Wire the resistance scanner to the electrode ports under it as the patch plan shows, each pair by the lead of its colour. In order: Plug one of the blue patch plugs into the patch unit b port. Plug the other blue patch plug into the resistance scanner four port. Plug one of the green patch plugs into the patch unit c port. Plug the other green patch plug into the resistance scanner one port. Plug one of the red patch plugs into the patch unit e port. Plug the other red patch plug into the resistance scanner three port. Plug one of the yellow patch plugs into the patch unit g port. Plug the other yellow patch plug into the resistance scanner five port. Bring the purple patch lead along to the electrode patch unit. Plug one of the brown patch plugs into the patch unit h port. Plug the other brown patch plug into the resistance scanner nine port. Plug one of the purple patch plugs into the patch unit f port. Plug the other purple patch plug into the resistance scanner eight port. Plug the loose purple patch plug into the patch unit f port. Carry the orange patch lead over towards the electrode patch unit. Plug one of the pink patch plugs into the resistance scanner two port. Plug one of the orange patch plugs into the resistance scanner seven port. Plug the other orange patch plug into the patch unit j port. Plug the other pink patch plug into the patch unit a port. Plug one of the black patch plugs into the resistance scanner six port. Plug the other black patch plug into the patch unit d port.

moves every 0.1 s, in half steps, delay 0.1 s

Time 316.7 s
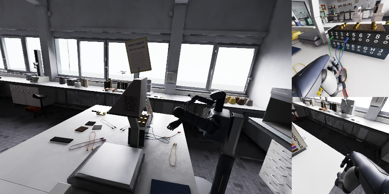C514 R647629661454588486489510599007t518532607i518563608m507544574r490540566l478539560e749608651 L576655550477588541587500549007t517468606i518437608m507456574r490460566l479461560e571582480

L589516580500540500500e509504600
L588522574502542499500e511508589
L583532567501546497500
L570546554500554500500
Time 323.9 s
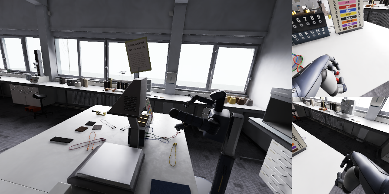C514 R647629661454588486489510599007t518532607i518563608m507544574r490540566l478539560e750608651 L612675582517588545597493477012t517473606i518436606m506456573r490460565l479461559e571597512

L483486471t500499500i499499500m500500501r500500501l500500501
L494496492l500500501
Lr500500501l500500501
Lt500501501i500499501
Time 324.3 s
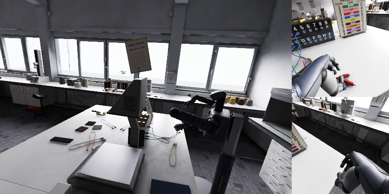C514 R647629660454588486489510599007t518532607i518563608m507544574r490540566l478539560e749608651 L607672575511588546597500477010t517471606i518435607m506456574r490460566l479461560e570593506

L504500499500498500500t500505501i500495501
L522502504498496494500t498513501i499487500
L543506510497492488500t497513505i498485505
L554508512497490485500t498512505i498489505
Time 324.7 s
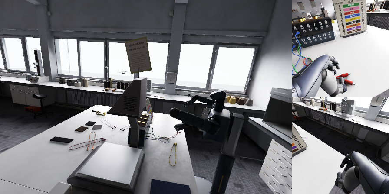C514 R647629660454588486489510599007t518532607i518563608m507544574r490540566l478539560e749608651 L609672576512588545598498478019t517477607i517429608m506456574r490460566l479461560e570594508

L551506512497492485500
L531504506
L510502501t500501501
hold
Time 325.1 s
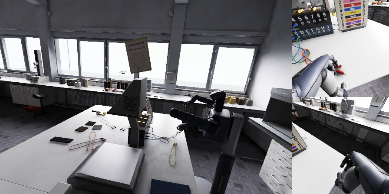C514 R647629661454588486489510599007t518532607i518563608m507544574r490540566l478539560e749608651 L619674578518588544598488484036t515488612i515418613m506456574r490460566l479461560e572597517

hold
hold
hold
hold
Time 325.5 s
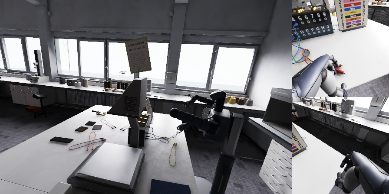C514 R647629661454588486489510599007t518532607i518563608m507544574r490540566l478539560e749608651 L619674578518588544598488484037t515489613i515418613m506456574r490460566l479461560e572597517

hold
hold
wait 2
L503522508500498500500
L504544514
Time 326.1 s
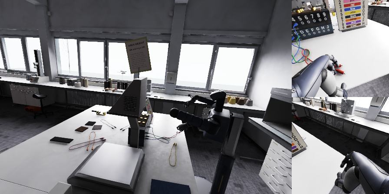C514 R647629661454588486489510599007t518532607i518563608m507544574r490540566l478539560e749608651 L619674578518588545598489484037t515489613i515418613m506456574r490460566l479461560e572597517

L504542509
L501528502
L502516499
L499512498
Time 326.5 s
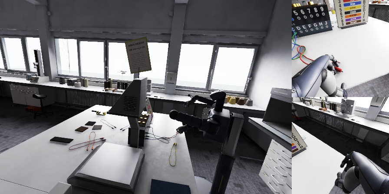C514 R647629661454588486489510599007t518532607i518563608m507544574r490540566l478539560e749608651 L620682580517588545598488484037t515489613i515418613m506456574r490460566l479461560e573604521

L494508499
L490508499i499500501
L481508501
L474508498i498498501
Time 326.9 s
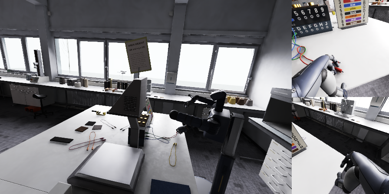C514 R648629661454588486489510599007t518532607i518563608m507544574r490540566l478539560e750608651 L619682580516588545598490484035t515488613i516420613m506456574r490460566l479461560e573604521

L472508497
L469510497i497493502
L470506498499500496500
L474506498
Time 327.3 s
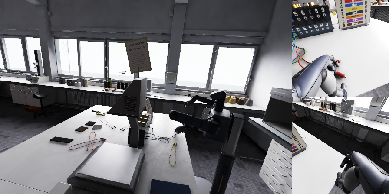C514 R647629661454588486489510599007t518532607i518563608m507544574r490540566l478539560e750608651 L613683580517588545598489484037t515489613i515418614m506456574r490460566l479461560e571603516

L480502499i499497500
L484502498
L490494499e500488493
L494486499e501480494
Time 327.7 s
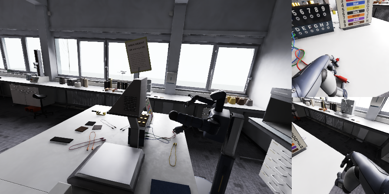C514 R647629661454588486489510599007t518532607i518563608m507544574r490540566l478539560e749608651 L609683580517588545598489484037t515488613i514417614m506456574r490460566l479461560e570602512

L497474499i500500499
L500466500i501501500
L502476499i501502500
hold
